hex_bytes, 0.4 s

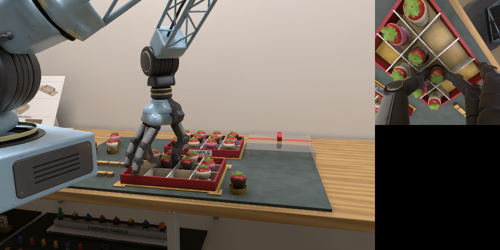R -70 292 919, 2 100 1, -86 2 -51, 34, tips 0 -31 176, 30 103 172, 0 26 178, -30 102 172. Camera 353, 0 21 98, 100 2 0

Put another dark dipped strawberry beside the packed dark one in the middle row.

8007FF7D1800800800B7F8007B980380082D7E680085780480082C7E7
